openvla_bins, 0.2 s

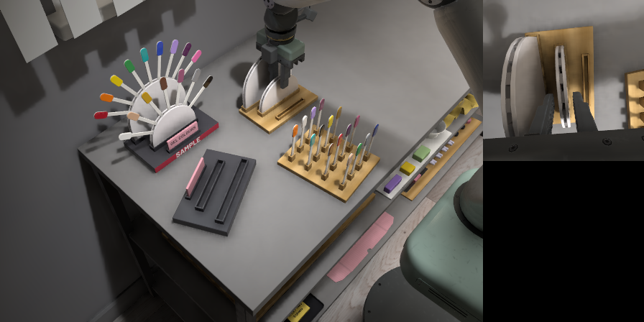R 91 -197 1095, 4 65 76, 67 54 -50, 24. Camera 793, -4 -65 -76

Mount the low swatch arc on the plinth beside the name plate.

128 131 131 128 128 128 56
